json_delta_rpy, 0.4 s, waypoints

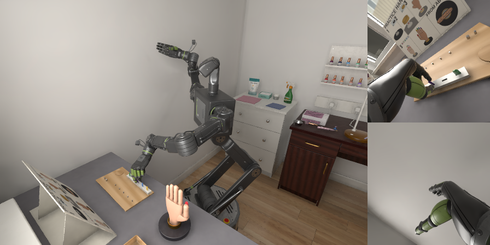R 275 -280 672, 88 39 27, 37 -92 13, 96, tips 15 -12 123, 21 106 124, 4 106 125, -13 107 122, -28 104 102. L 531 240 39, 8 22 -97, -74 -64 -21, 2, tips 13 -36 124, 15 -62 126, 7 -45 64, -10 -42 57, -22 -41 51. Base. Camera 535 1161 789, -25 -87 -42, -96 27 1

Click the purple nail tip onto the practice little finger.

{"right": {"position": {"x": 0.1, "y": 0.0, "z": 0.0}}, "left": {"position": {"x": 0.0, "y": -0.1, "z": 17.1}, "rotation": {"roll": -0.1, "pitch": -0.2, "yaw": 0.0}, "grip": 0.04, "thumb": {"thumb_x": 1.4, "thumb_y": 3.5, "thumb_z": 0.9}, "index": {"index_x": 0.1, "index_y": 0.5, "index_z": -0.1}, "middle": {"middle_x": -1.0, "middle_y": 1.3, "middle_z": 8.5}, "ring": {"ring_x": 0.0, "ring_y": 3.3, "ring_z": 6.7}, "little": {"little_x": 1.1, "little_y": 1.5, "little_z": 6.9}}, "base": {"forward": -0.1, "left": 0.1, "turn_left": 0.0}}
